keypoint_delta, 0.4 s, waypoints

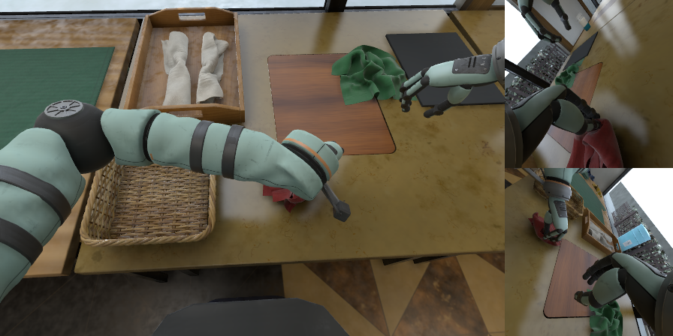R 299 330 303, 4 100 8, -89 0 46, 23, tips 13 21 104, 18 57 105, 3 57 105. L 145 443 235, 5 100 7, -63 8 -78, 0, tips 10 -29 105, 19 -37 104, 4 -40 105. Base. Head -3 46. Camera 482, 1 88 48, 100 -1 0

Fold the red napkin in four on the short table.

R500500500496500502504500498t500500500i500500500m500500500 L512514501t504483494i498506497m500504498 B500500500
